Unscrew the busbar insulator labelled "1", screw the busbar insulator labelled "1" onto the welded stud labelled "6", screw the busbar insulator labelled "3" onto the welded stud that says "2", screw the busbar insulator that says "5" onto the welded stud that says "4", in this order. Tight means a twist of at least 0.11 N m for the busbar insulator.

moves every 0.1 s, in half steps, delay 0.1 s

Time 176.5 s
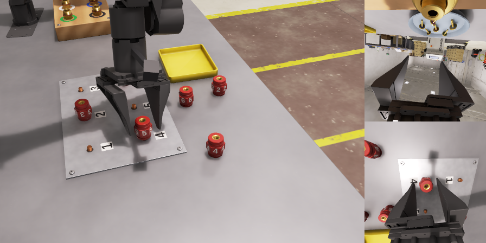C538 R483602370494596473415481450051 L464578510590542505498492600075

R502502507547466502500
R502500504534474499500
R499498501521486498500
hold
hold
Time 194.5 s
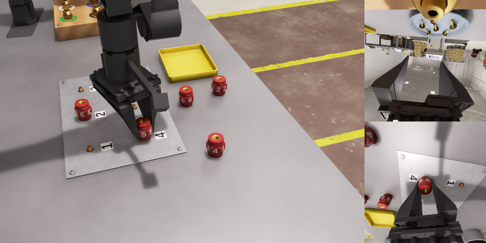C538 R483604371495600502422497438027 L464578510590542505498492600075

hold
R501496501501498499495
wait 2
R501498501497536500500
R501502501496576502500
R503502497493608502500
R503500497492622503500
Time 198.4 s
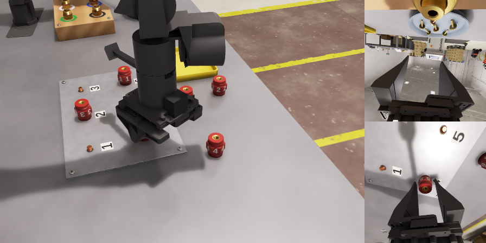C538 R483603371495600503560501580043 L464578510590542505498492600075

R503504500507372498500
R500504500506372497500
R500500500506372497500
R500498500506370497500
R500496500506372497500
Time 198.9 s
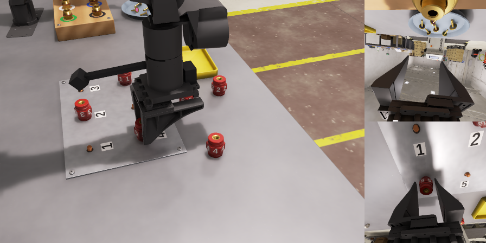C538 R483604371495600502455496589043 L464578510590542505498492600075

R499496501507372495500
R501496501507372495500
R503496503505372494500
R502498504507374495500
R500498503507384495500
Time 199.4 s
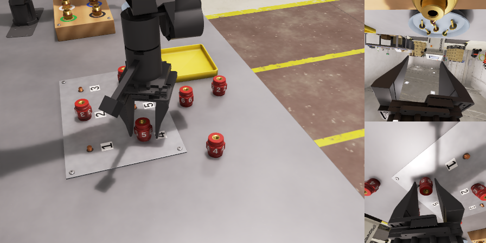C538 R484604371495600501400495500043 L464578510590542505498492600075

R499498501506402497500
R499498504503438497500
R499498504501474499480
hold
hold
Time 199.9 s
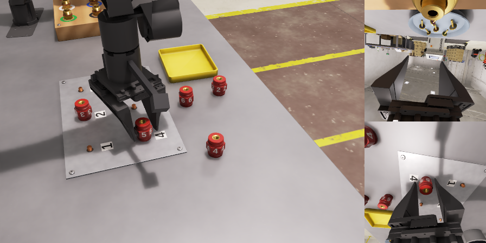C538 R484604372495600502422497438036 L464578510590542505498492600075

hold
hold
R501496501501498496495
hold
hold
R503500500499536499500
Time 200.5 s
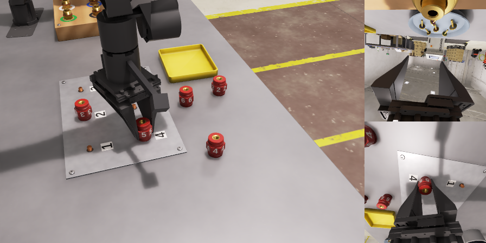C538 R483604371495600501422497437027 L464578510590542505498492600075

R504502501496576502500
R503502500494608503500
R503502500493622502500
R501500501493628502500
R501500501494628503500
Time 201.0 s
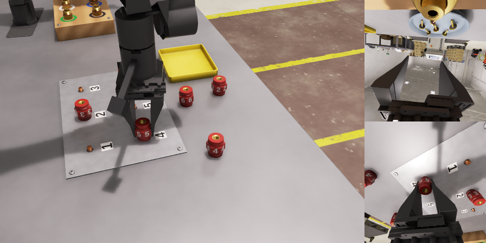C538 R483604371495600501400495508027 L464578510590542505498492600075

R500500503494628503500
R503502503494630503500
R503502503494628503500
R502500504496628502500
R500498503496628502500
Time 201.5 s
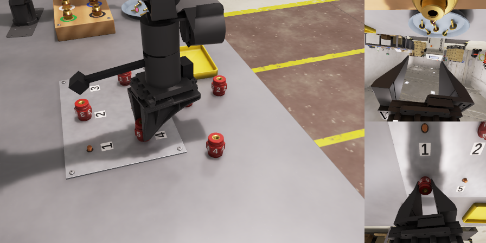C538 R483604371495600501462497592027 L464578510590542505498492600075

R499496501497628503500
R499496501497628500500
R500494500497630500500
R501494501497630500500
R501494501497628500500
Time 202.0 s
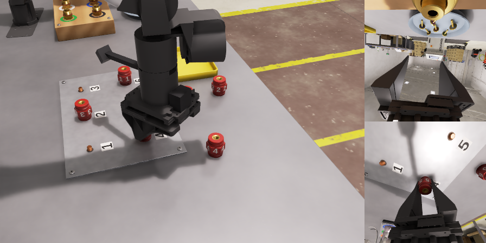C538 R483603372496600502565501576027 L464578510590542505498492600075

R501496501497630500500
R501496501499628501500
R503498503499616501500
R501498501499600501500
R501496501500562500500
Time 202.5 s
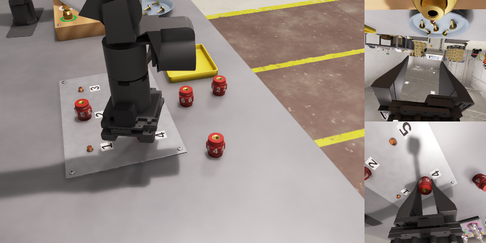C538 R483604372496600503598505482027 L464578510590542505498492600075

R501496501501526499516
R501496501501508499500
hold
hold
R501496501501496499500
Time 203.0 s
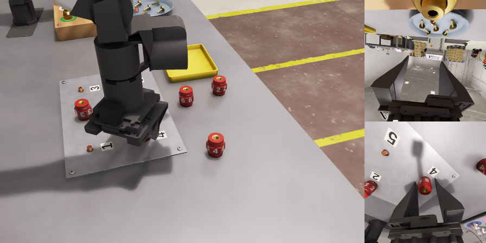C538 R483604372496600502593505464043 L464578510590542505498492600075

R501498501503464497500
R503500500504428498500
R506500500507396498500
R504500498507380498500
R501500499507374498500
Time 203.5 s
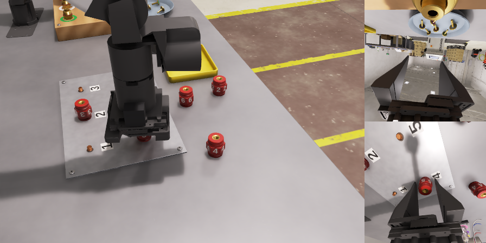C538 R483604372496600503599504517043 L464578510590542505498492600075

R501500499506374497500
R501500501506370497500
R500502503506370497500
R501502501506372500500
R501504501506372500500
